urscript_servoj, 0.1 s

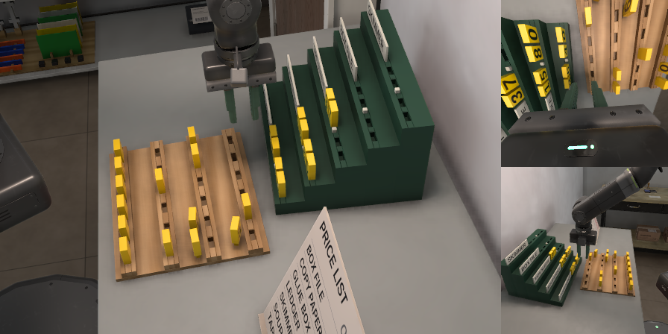R joints 25 41 86 0 53 92, 493 -269 134, 0 0 -100, -90 44 0, 26. Torso joints 527. Base. Camera 49 -1020 901, 36 60 -72, 82 -57 -6
servoj([0.4278, 0.7185, 1.4967, 0.0001, 0.9216, 1.6029])
rq_move(195)
set_torso([0.527])
set_base([0.000, 0.000, 0.0000])

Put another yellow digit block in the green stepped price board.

servoj([0.4120, 0.6819, 1.6517, -0.0014, 0.8131, 1.6023])
